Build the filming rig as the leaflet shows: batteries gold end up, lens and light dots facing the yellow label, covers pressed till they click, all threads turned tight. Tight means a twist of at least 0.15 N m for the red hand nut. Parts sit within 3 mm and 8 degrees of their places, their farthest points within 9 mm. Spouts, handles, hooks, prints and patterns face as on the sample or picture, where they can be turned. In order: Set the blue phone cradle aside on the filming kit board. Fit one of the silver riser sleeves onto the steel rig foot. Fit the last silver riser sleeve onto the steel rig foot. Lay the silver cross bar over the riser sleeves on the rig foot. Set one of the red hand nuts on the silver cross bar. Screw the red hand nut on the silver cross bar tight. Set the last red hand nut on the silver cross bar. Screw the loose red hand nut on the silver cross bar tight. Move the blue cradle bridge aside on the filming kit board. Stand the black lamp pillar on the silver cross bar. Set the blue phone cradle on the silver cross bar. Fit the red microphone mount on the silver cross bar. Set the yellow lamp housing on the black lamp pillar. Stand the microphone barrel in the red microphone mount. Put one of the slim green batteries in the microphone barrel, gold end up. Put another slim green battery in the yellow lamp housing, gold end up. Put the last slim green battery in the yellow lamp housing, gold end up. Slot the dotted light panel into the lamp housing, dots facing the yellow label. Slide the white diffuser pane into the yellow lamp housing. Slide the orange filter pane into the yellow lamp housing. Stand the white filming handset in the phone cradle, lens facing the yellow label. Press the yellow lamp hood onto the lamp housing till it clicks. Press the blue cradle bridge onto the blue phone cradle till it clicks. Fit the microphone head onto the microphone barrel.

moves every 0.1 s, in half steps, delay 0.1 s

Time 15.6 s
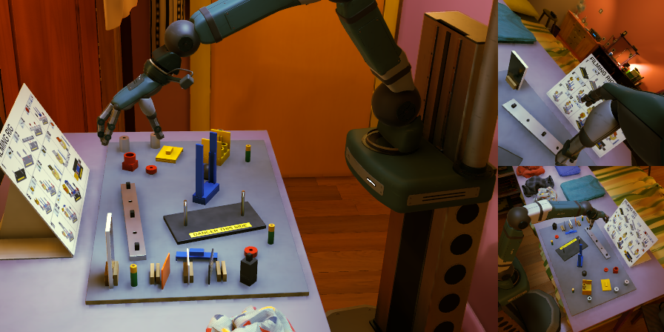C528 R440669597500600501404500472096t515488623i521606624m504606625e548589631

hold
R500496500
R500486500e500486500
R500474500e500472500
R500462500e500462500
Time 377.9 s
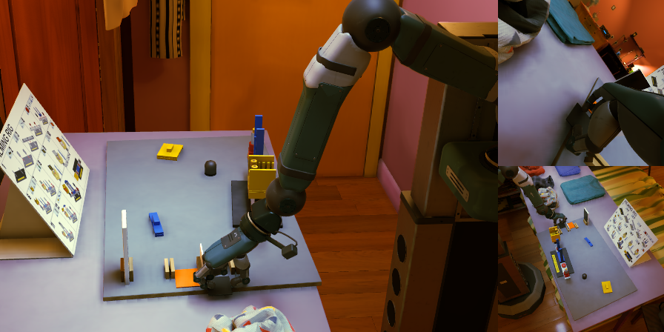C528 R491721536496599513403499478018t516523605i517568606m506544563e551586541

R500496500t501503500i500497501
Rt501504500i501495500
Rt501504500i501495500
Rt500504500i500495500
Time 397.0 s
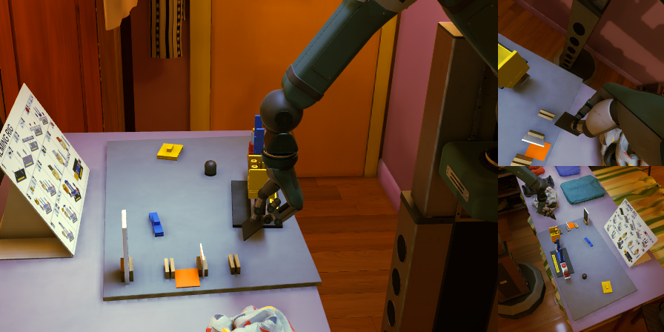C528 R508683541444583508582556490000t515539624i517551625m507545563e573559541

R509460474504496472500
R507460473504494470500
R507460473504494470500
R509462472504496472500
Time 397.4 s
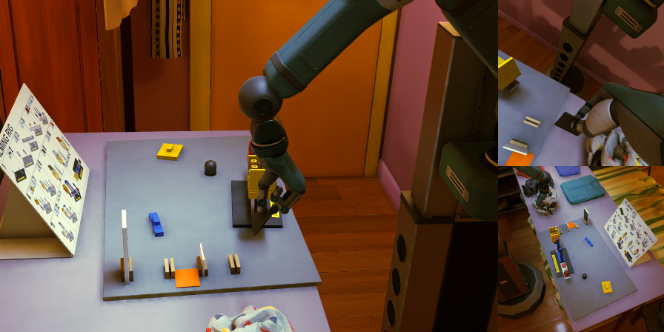C528 R511675535463592508592538495000t515539624i517551625m507545563e572560538

R509462474506496471500
R509462474506496471500
R507464475505494474500
R507468475505494476500
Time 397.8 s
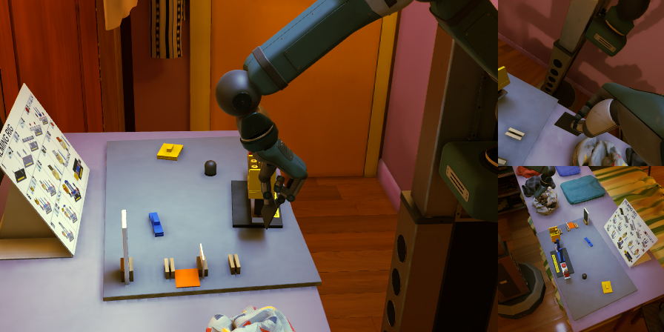C528 R514667529482598511598518499000t515539624i517551625m507545563e569563534

R506472479506496479500
R505476482505498482500
R503484489504498486500
R502490491502498491500
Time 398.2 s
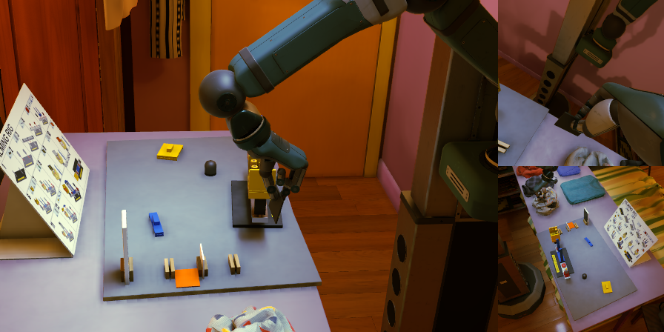C528 R516661525497599515600503502000t515539624i517551625m507545563e566567531

R501494496501498496500
R502498499
hold
hold
hold
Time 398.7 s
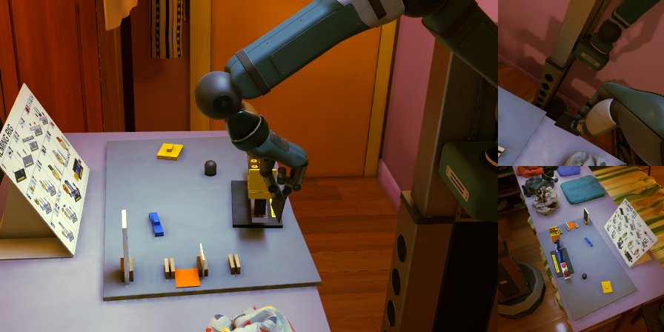C528 R516660524499599515600500503000t515539624i517551625m507545563e565568530

B496500500
B484500500
B469500500
B455500500
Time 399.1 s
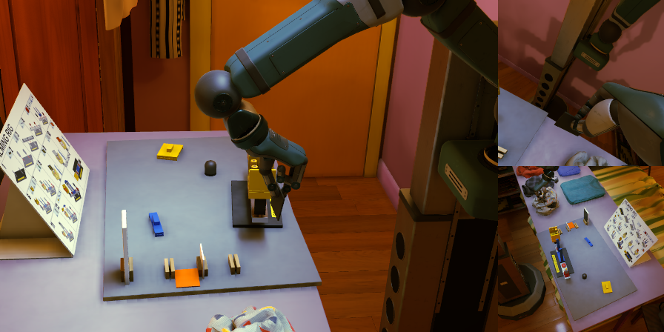C528 R516660527499599516600500503000t515539624i517551625m507545563e565568532

B447500500
B445500500
B450500500
B460500500
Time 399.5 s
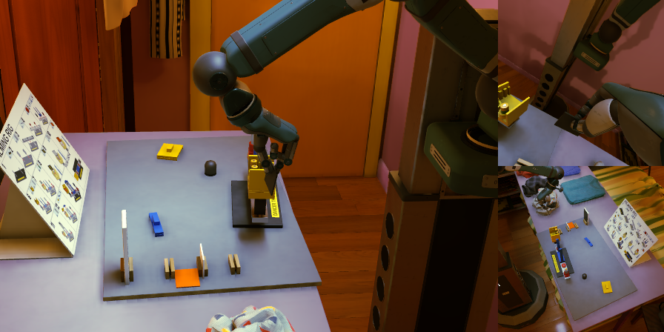C528 R513660551499599515600500503000t515539624i517551625m507545563e563568553

B475500500
hold
hold
hold
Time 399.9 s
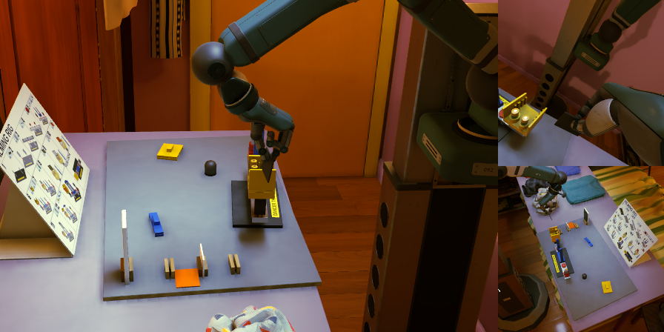C528 R512660560499599515600500503000t515539624i517551625m507545563e561568565

Rt503512496
hold
hold
hold
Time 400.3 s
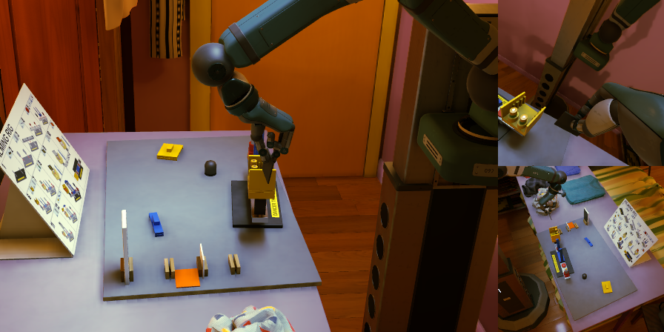C528 R512660559499599515600500503000t516539624i517551625m507545563e561568565

hold
R499500517499504498500
R496502535500506494500
R491504555499510490500
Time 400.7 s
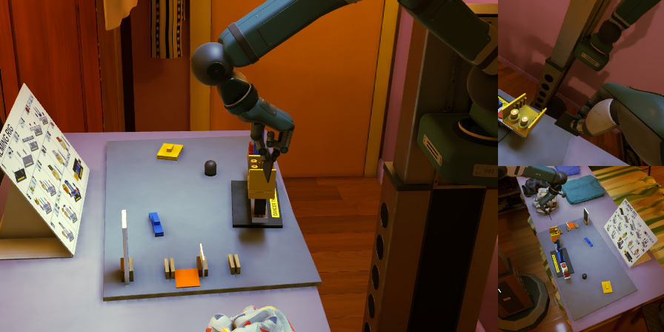C528 R512660561501599515600499501000t516539624i517551625m507545563e561568565

R491504569498514486500
R490504574498514486500
R492504571497514488500
R493504560497512490500
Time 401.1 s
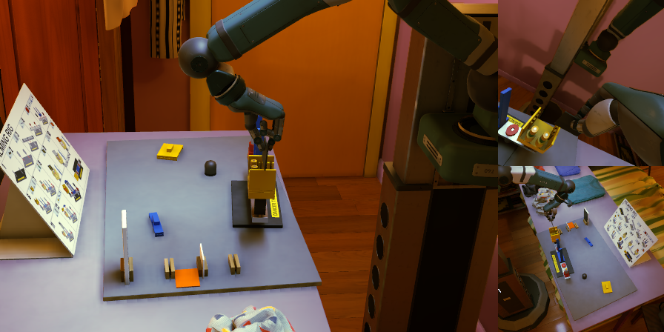C528 R510661576511599513599490492000t516539624i517551625m507545563e556572573

R495506547497510490500
R498510528500506494500
R500514513501504498500
R499510502
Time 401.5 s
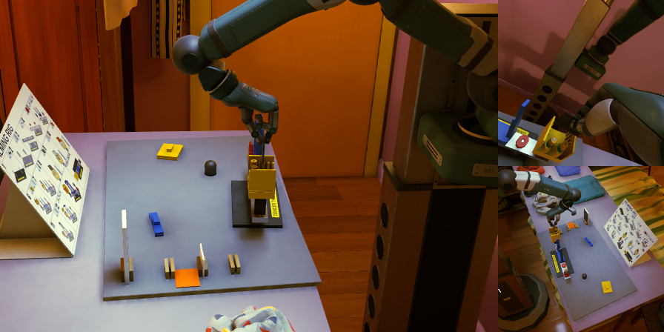C528 R510663585518598510598484486000t516539624i517551625m507545563e553577580

hold
hold
hold
hold
B498500500
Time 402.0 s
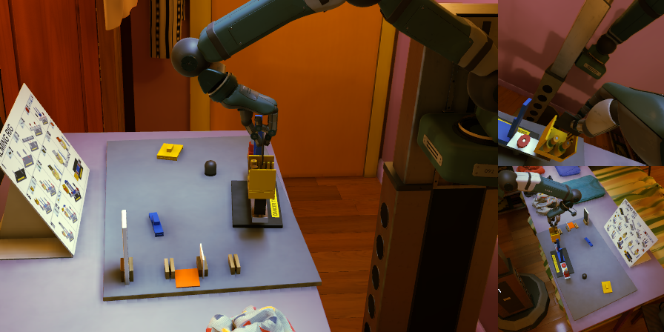C528 R510663585518598511598484485000t516539624i517551625m507545563e552578580

B494500500
B491500500
hold
hold
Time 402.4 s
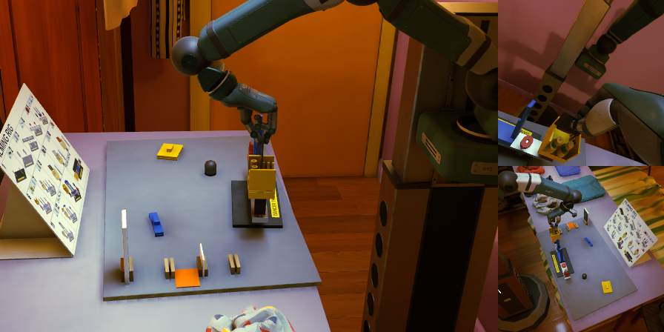C528 R509663588518598510598484485000t516539624i517551625m507545563e552578582

hold
R501498489500498500500
R502498485498494501500
R503500482498494501500
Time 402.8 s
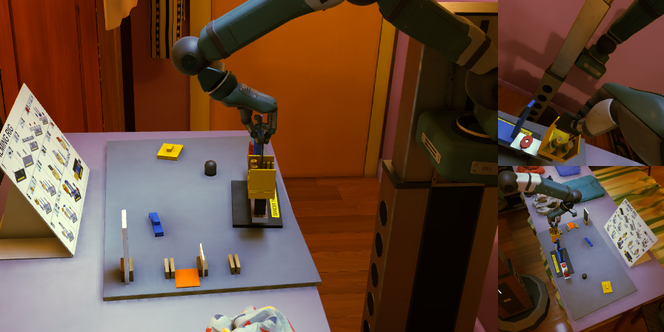C528 R509663587518598511598484486000t516539624i517551625m507545563e552578582

R502502485500496500500
hold
hold
hold
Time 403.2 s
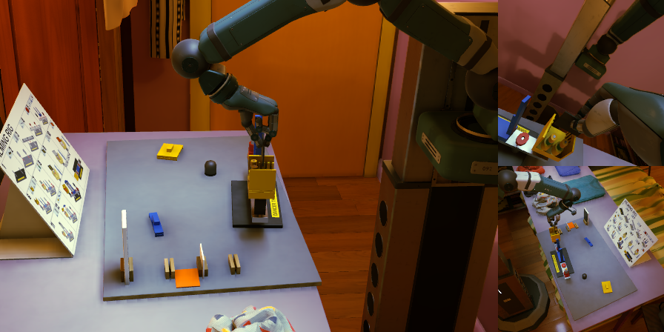C528 R510664584517598511598484489000t516539624i517551625m507545563e552577580

R502500499
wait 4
Rt502513495i501493497
R501500502
hold
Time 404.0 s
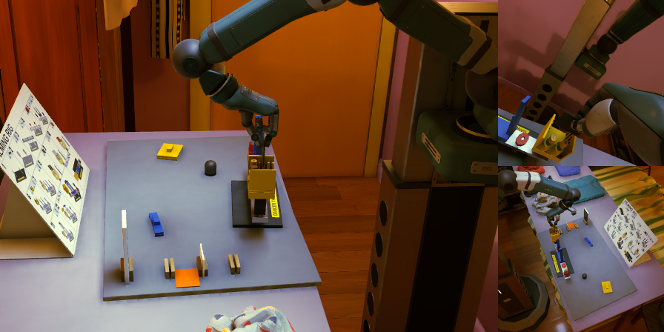C528 R510664584517598511598484489000t516539624i517552625m507545563e552577580

hold
hold
R499502502498498499500
R497504505497498497500
R495508506
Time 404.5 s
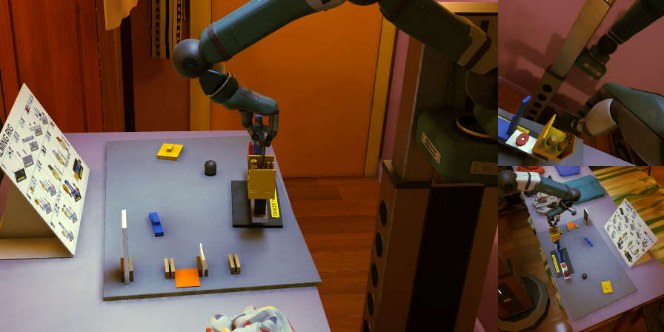C528 R510664585517598510598484489000t516540624i516553625m507545563e552577580

R497510503499500498500
R500510500
R502510499
R502510499
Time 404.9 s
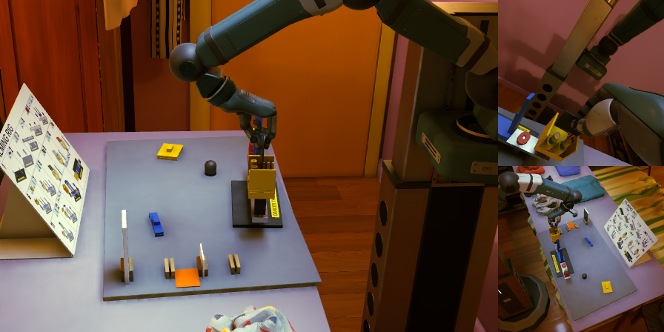C528 R509666585519598509598482490000t516540624i517553625m507545563e551580581

R500510500
R500510500
R500510500
R500512500
